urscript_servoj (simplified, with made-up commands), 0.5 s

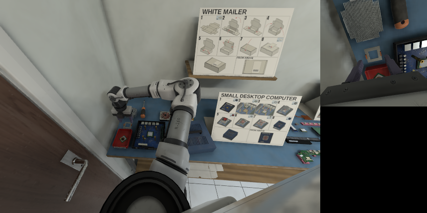R joints 42 102 -104 105 -82 74 80, 727 70 55, 0 -1 -100, -34 -94 1, 62. Torso joints 676. Base. Head -16 45. Camera 248 -23 621, 68 -20 -71, -28 -96 0
servoj([0.7345, 1.7868, -1.8165, 1.8367, -1.4255, 1.2911, 1.4010])
rq_move(112)
set_torso([0.676])
set_base([0.000, 0.000, 0.0000])
set_head([-0.2868, 0.7849])

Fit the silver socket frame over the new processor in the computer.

servoj([0.7331, 1.7725, -1.8345, 1.8383, -1.4471, 1.2744, 1.4045])
rq_move(105)
set_head([-0.2855, 0.7848])
